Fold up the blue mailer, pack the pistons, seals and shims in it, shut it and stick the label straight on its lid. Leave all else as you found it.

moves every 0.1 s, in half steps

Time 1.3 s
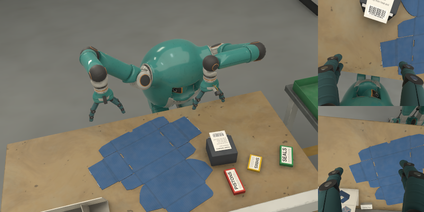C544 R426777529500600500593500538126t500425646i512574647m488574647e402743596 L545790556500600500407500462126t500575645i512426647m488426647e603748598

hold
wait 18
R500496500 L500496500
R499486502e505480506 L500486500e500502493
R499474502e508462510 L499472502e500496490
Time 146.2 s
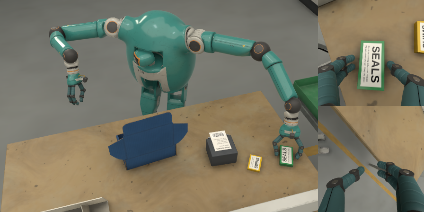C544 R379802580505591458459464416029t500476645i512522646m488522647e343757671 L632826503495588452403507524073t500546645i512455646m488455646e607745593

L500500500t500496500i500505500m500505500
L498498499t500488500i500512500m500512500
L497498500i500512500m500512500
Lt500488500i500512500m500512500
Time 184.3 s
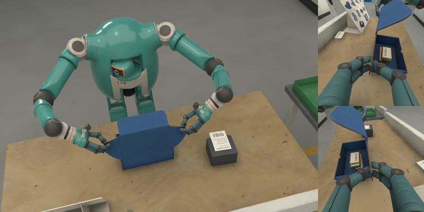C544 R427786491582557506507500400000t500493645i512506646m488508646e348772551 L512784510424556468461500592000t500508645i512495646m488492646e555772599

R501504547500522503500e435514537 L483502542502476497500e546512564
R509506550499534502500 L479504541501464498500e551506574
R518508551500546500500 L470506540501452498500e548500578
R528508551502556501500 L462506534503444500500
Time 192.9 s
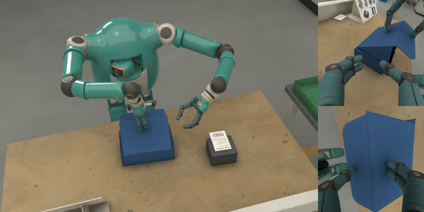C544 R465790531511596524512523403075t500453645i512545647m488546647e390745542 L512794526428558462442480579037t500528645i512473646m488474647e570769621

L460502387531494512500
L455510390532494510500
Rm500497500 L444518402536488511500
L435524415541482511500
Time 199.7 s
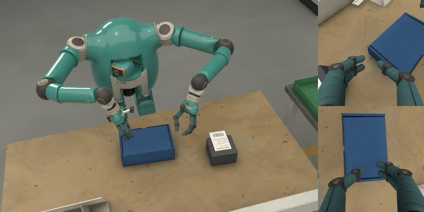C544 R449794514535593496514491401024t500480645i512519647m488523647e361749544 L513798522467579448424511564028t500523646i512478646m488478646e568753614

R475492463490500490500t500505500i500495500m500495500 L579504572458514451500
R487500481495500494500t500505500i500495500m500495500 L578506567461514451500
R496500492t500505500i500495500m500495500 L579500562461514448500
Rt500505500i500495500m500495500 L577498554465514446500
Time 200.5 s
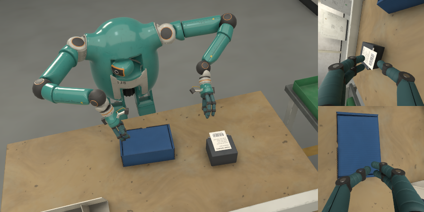C544 R446793510539592493514486402001t500492645i512508647m488512647e356749545 L546797544508552415479584549028t500523646i512478646m488478646e576740652

Ri500495500m500495500 L548492519481506457500
Ri500497500m500495500 L528494509488504475500
Rm500495500
Rt500503499i500497499m500498499
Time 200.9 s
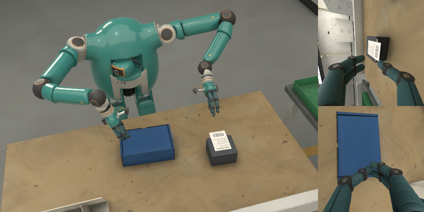C544 R446793510539592493514486402000t500494646i512505647m488506647e356749545 L550796546513544411493590544028t500523646i512478646m488478646e576737656

Rt500510495i500491496m500493497
Rt500516492i500487494m500490495
Rt500516491i500487493m500489494
Rt500508496i500493496m500495497
Rt500501500i500498499m500500499
Rt500499500i500499500m500502501
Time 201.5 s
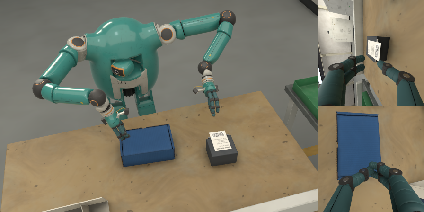C544 R446793510539592493514486402000t500498644i512504646m488505645e356749545 L550796546513544411493590544028t500523646i512478646m488478646e576737656

L501508498497500498500
Ri500498499 L501528491485500497500
Rm500499500 L501550484475500497500e509570480
L502564477469500495500e507598473
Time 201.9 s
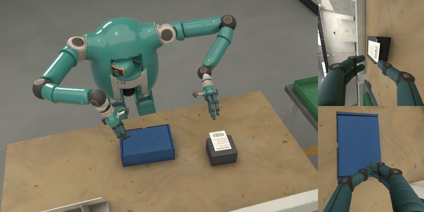C544 R446793510539592493514486402000t500496644i512504647m488506646e356750545 L551801544513535407495594535028t500523646i512478646m488478646e577745654

L501564471467500494500e502610477
L501546467476500496500e496590478
L502526465487500498500e493558478
L504512463
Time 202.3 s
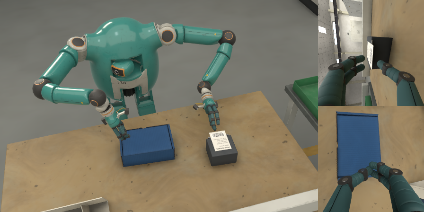C544 R446793510539592493514486402000t500496644i512504646m488506646e356750545 L551811537514518403498598518028t500523646i512478647m488478646e577764649

L505506465
Ri500499499 L505506469
L503504475
L500500486
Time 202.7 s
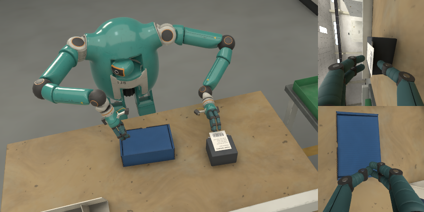C544 R446793510539592493514486402000t500496644i512504646m488506646e356749545 L552812530514518403498598517028t500523646i512478647m488478646e576768645

L501500496
hold
Lt500495500i500505500m500505500
hold
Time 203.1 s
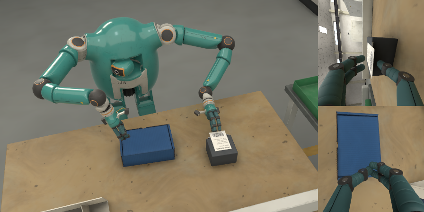C544 R446793510539592493514486402000t500496644i512504646m488506646e356749545 L552812529514518403498598518024t500521646i512480647m488480647e575768645

Lt500495500i500505500
Lt500495500i500505500m500505500
Lt500495500i500505500m500505500
Lt500495500i500505500m500505500
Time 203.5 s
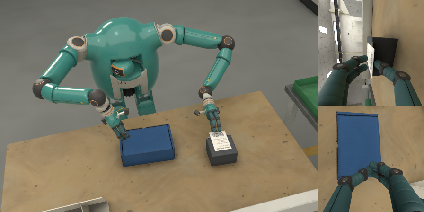C544 R446793510539592493514486402000t500496644i512504646m488506646e356749545 L552812529514518403498598518012t500515646i512486647m488486647e575768645

Lt500495500i500505500m500505500
Lt500495500i500505500m500505500
Lt500495500i500505500m500505500
Lt500495500i500505500m500505500
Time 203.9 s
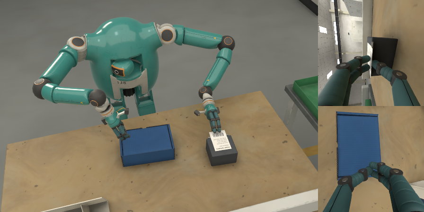C544 R446793510539592493514486402000t500496644i512504646m488506646e356749545 L552812529514518403498598518001t500509646i512491647m488491647e575768645

Lt500495500i500505500m500505500
Lt500498499i500502499m500502499
Lt500494497i500504498m500504498
Lt500491494i500507496m500507496
Lt500490494
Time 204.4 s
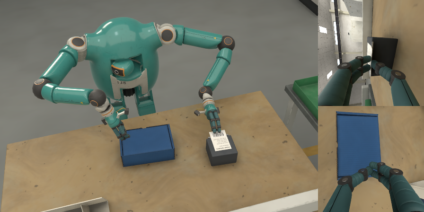C544 R446793510539592493514486402000t500496644i512504646m488506646e356749545 L552812529514518403498598518000t500507645i512493646m488493646e575768645

L500498500i500508497m500508497
L500488503t500490496
L499474504
L499460509m500507497
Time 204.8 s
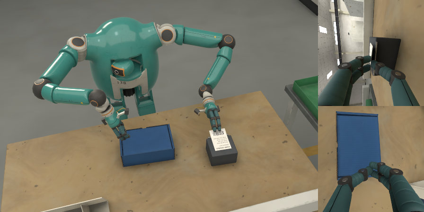C544 R446793510539592493514486402000t500496644i512504646m488506646e356749545 L552809530514518403498598518000t500506645i512493646m488493646e576766645

L498450510
L499442512
L489440509498498499500
L458450500496498499500e500486486
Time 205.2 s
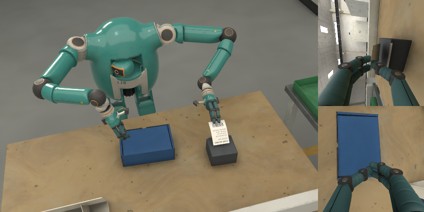C544 R446793510539592493514486402000t500496644i512504646m488506646e356749545 L550796532515517403498599517000t500506645i512493647m488493646e577758647

L428468488490496500500e495524458
L402486483487496501500
L389494481487496501500
L383502486490496500500
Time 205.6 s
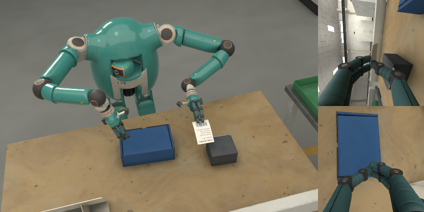C544 R446793510539592493514486402000t500496644i512504646m488506646e356750545 L528793528517509402497600508000t500506645i512493647m488493646e574769636

L381502492494498501500e452586418
L382500498499500502500e446570421
L381500502502502501500e437562422
Ri500498500 L383500506504502501500e430556422
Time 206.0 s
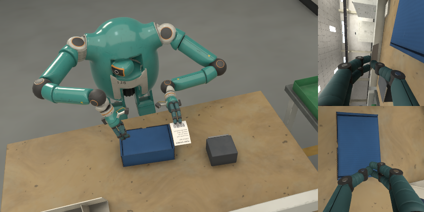C544 R446793510539592492514486402000t500496644i512504646m488506646e356749545 L503794528517508402496600508000t500506645i512493647m488493646e562786618

L385500508507504500500e425550423
L388498507510504500500e418542426
Ri500498499 L395498507510504500500e415534433
R500498500 L411498506508504499500e425524447
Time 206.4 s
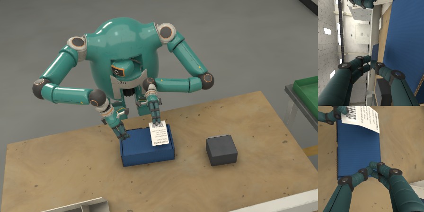C544 R446793510539592493514486402000t500496644i512504647m488506646e356750545 L479793530515515402497599514000t500506645i512493647m488493646e545795602

L428500506e435516460
L444498503503502500500
L460500501503502500500
L479500502
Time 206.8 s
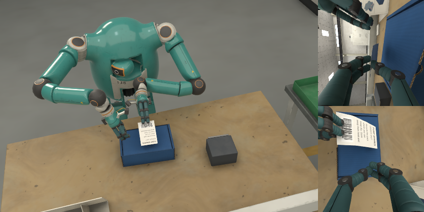C544 R446793510539592493514486402000t500496644i512504646m488506646e356749545 L468793530514517402498599517000t500506645i512493647m488493646e533798596

hold
hold
hold
L497514498506500502500
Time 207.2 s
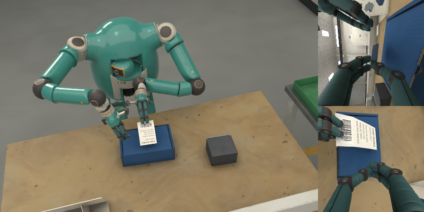C544 R446793510539592493514486402000t500496644i512504646m488506646e356749545 L468793531514517402498599517000t500506645i512493647m488493646e532798595

L493528495512500501500
L493534495516500501500
L496530499519502504500
L496526502522502503500e497500498
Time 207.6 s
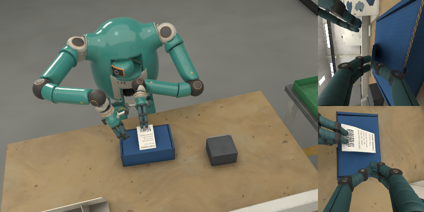C544 R446793510539592493514486402000t500496644i512504646m488506646e356749545 L466801530513530405496595530000t500506645i512493647m488493646e531800596

L497524505525500503500e495498494
L498522506527500504500e493500493
L499520504524500504500e493500495
L500510503515500503500
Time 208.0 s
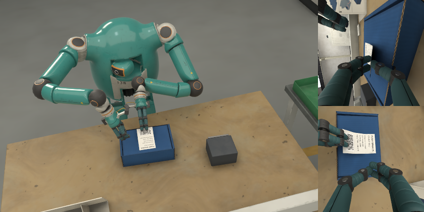C544 R446793510539592493514486402000t500496644i512504646m488506646e356750545 L466805531512546412494589546000t500506645i512493647m488493646e529800595

hold
hold
hold
R524508500503500509500
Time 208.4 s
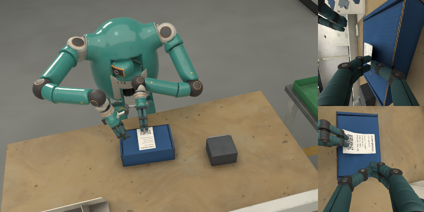C544 R446794510538592493514487402000t500496644i512504646m488506646e356750545 L466805531512547413493588547000t500506645i512493647m488493646e529800595

R549516500505502518500
R566520500506502523500 Lt500491496i500509496
R568522501507502525500
R569522502506502526500
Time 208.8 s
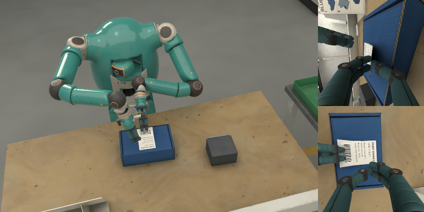C544 R460798510522598498514495401000t500496644i512504646m488506646e376748541 L466806531512547413493588547000t500506645i512493647m488493646e529800595

R565524501506502523500
R553528501503502519500
R536534501502502514500
R519534501
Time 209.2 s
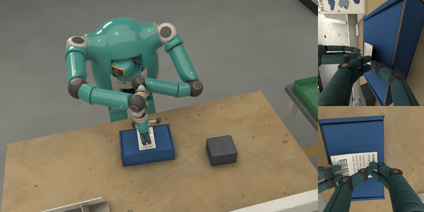C544 R470805511508600501514500401000t500496644i512504646m488506646e397749543 L466805531512547413493588547000t500506645i512493646m488493646e529800595

R507534500500500503500
R500532500500500500500e502510501
R500528500e497508500 Lt500493497i500506497m500506497
R497518500 Lt500498499i500502499m500502499
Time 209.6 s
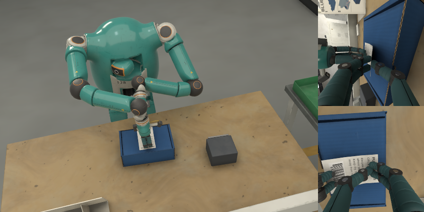C544 R470809511509600501514499401000t500496644i512504646m488505645e398750543 L466805531512547413493588547000t500507645i512493646m488493646e529800595

R499518502t500509496i500492497m500495498 Lt500501500i500499500m500499500
Rt500517491i500486493m500488495 Lt500502500i500498500m500498500
Rt500521488i500483491m500485493 Lt500503500i500496500m500496500
Rt500519489 Lt500504500i500495500m500495500
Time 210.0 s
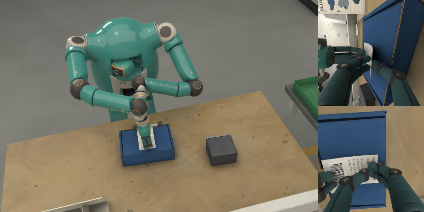C544 R470810510508600500514499401000t500500643i512502646m488503644e398751543 L466806531512547413493588547001t500509645i512491646m488491646e529800595

Lt500508500i500494500m500494500
Lt500508500
Lt500507500
hold
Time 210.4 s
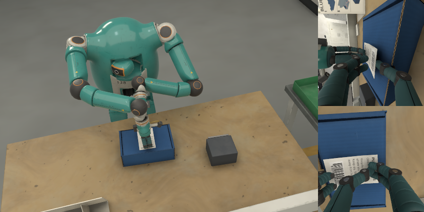C544 R470810510508600500514499401000t500500643i512502645m488503644e398751543 L466806531512547413493588547015t500518646i512486647m488486646e529800595

hold
L499498504
L499498509
L497498518t500499499
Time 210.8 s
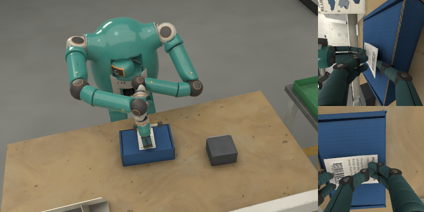C544 R470810511508600501514500401000t500500643i512502645m488503644e398751543 L466806532512547413493588547017t500520646i512486647m488486646e529800595

L496498527t500498499
Rm500488495 L494500533t500497499
L493500534t500496499
L492498536t500496498
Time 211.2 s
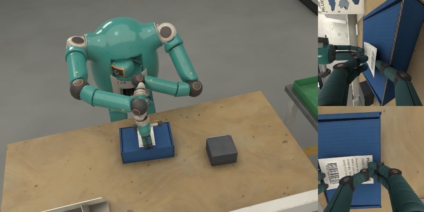C544 R470810511508600501514500401000t500500643i512501645m488502644e398751543 L466806537512547412493588546015t500518646i512486647m488486646e529802596

L495498538503504500500t500496498
L516492536514516498500t500496498
L543486518524530497500t500500501e580464522
L559486492529540496500t500501501e608440531
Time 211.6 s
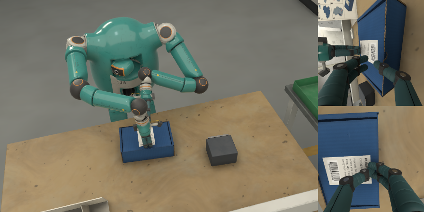C544 R470810511509600501514500401000t500500643i512501645m488502644e398751543 L469804543503555416501584555012t500514645i512486647m488486646e537799599

L564488471532542496500e606426537
L561490457531540497500
L554496450528536498500
L545506453523530499500
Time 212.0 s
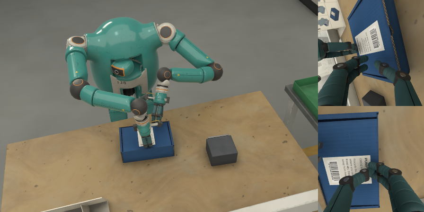C544 R470810511508600501514500401000t500500643i512501645m488502644e398751543 L483803535481573435523568570013t500515645i512486647m488486646e556784606

R500514497 L535514464516524499500
R514510505 L520526478508512499500
R526506516 L506532487
R522506535 L501524496502500501500
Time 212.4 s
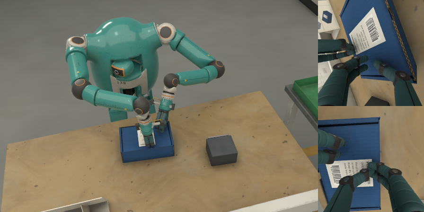C544 R473810513508600501513500401000t500500643i512502645m488502644e400751543 L486807530476577440529564571011t500513644i512486647m488486646e558782608

R508506552
R495506560t500516490i500486492m500489494
R490506559i500486493m500489495 Lt500505502
R490506559i500486492m500488494e473498496
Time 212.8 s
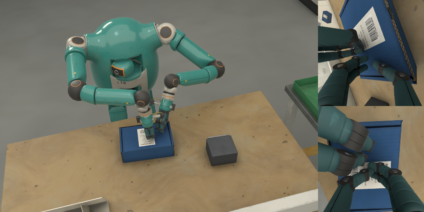C544 R473810525508600500514499401000t500500643i512502646m488503644e396752542 L486808531475577441529564571010t500512644i512486647m488486646e558782609

R487504557t500517490i500485492 Lt500506502
R471504538 Lt500507502
R455504512t500516490m500488494 Lt500507503
R456502486t500510494i500490495m500493497
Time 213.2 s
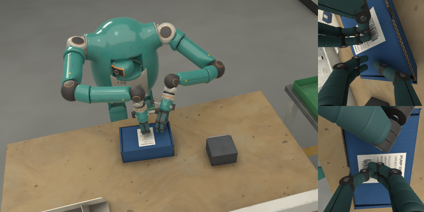C544 R466810531508600500514499401000t500500643i512502646m488503644e388751541 L486807531475577440528564571011t500513644i512486647m488486646e558782609

R468502465t500504497i500495497m500498499 Lt500508503
R487502452t500499500i500499500m500503501
R501502442t500498500i500501500m500504501 Lt500508503
R508502440t500507496i500494497m500497499 Lt500509503
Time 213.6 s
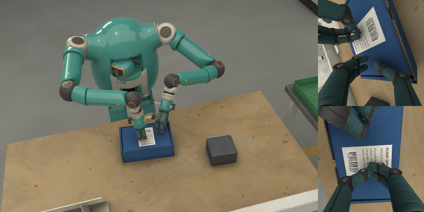C544 R464810521508600501513500401000t500497644i512503646m488504644e387751541 L486807531475576440528564571011t500514645i512486647m488486646e558782609

R508504440t500515491i500487493m500490495
R508504442t500519489i500484492m500487494 Lt500510503
R508502447
R506502467
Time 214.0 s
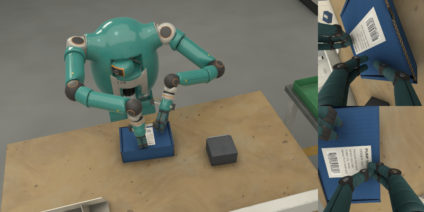C544 R465810510508600502513501401000t500500642i512501645m488502643e393752542 L486807530475576440528564571011t500514645i512486647m488486646e558782609

Lt500511503
R501502496t500517490i500486492
hold
R500500500 L502510501t500511503
R499490516500502500500 L501514498t500512503
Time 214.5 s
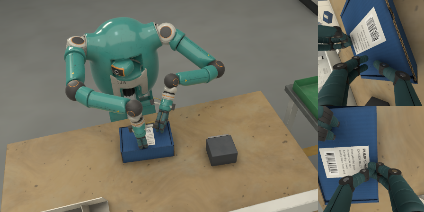C544 R465810510508600501514500401000t500500643i512501645m488502644e393752542 L486807530475576440528565571012t500514645i512486647m488486646e558782609

R496478537e478482497 L502516494
R495482555 L502516494
R492496568 L501516496
R490508566 Lt500512504
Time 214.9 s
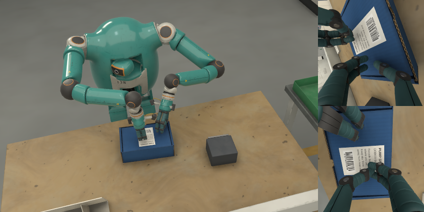C544 R464807521508600501513500401000t500500643i512501645m488502644e387749541 L486807530475576440528564571012t500514644i512486647m488486646e558782608

R492512560 Lt500513504
R495520543 Lt500513505
R498524528t500512494i500490495m500492497 Lt500514505
R496518527t500505497i500495498m500498499
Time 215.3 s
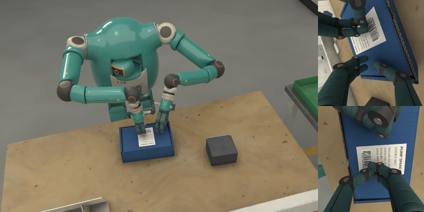C544 R462810531508600501513499401000t500500643i512501645m488502644e384752541 L486807530475577440529564571012t500514645i512486647m488486646e558782608

R499506533t500499500i500501500m500503501
R515508530t500506496i500494497m500497499
R535508520t500515491i500487493m500490495e533498501
R545506505t500518489i500484492m500487494
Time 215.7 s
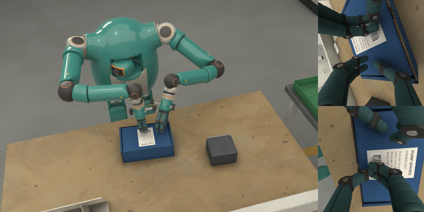C544 R465810538508600501513500401000t500499643i512502645m488503644e386752541 L486807530476577440529564571012t500515645i512486647m488486646e558782608

R544506489i500485492
R529504472
R515504464
R505504472
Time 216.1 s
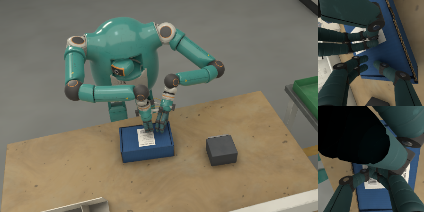C544 R472810534508600501513500401000t500500642i512501645m488502643e393752542 L486807530475576440528565571012t500514645i512486647m488486646e558782608

hold
hold
hold
R500496493 L501508496
R497486491 L502498497
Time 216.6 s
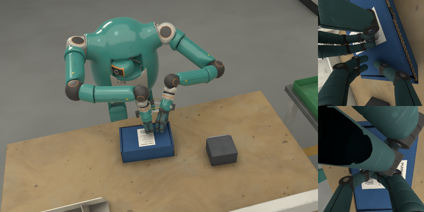C544 R472810533508600501513500401000t500500642i512501645m488502644e393751542 L486807530475577441529564571013t500515645i512486647m488486646e558782608

R481472489 L509486501
R462464491t500516491 L518474510t500515502i500496500m500496500
R447458495498500499500t500507495i500494496m500496497 L529460525503496500500t500514500i500493500m500493500
R438456498495500497500t500491501i500509500m500509501 L541448539507494500500t500501498
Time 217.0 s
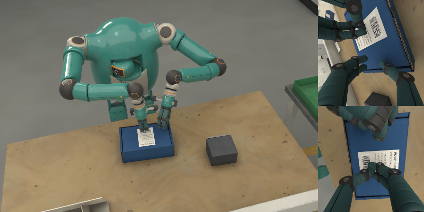C544 R464803530509600500513499401000t500500643i512501645m488502644e385748541 L490801532476577441528564572031t500531648i512483647m488483646e561778609

R423454502491500491500t500484502i500516501m500515502 L556442556514496505500t500493497
R412454507488498489500t500479503i500514501m500516503e388472510 L566440573517498507500t500490498
R404452511486498485500i500514502m500513503 L569444587504500505500
R403452513486498485500m500507501 L564454591489500502500
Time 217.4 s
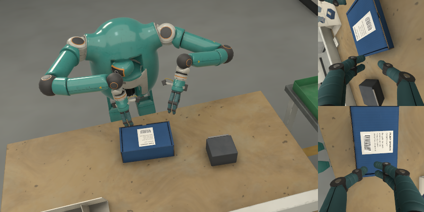C544 R449793531515599492513490401015t500484645i512514646m488516646e362742543 L501789544475581447524559577029t500524646i512479647m488479646e572766625

R408454514485498487500 L547468579483496496500e537436626
R416460512485498487500 L531482561485492494500
R431470508488498489500m500501500 L515494530491492496500
R452480506493498493500i500501500 L504500508
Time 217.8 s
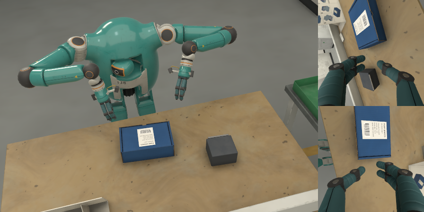C544 R430783533526595481512477403025t500478645i512520647m488521647e339738554 L511783560479575437523567571027t500523646i512479647m488479646e577755646

R477490501497500498500
hold
hold
hold
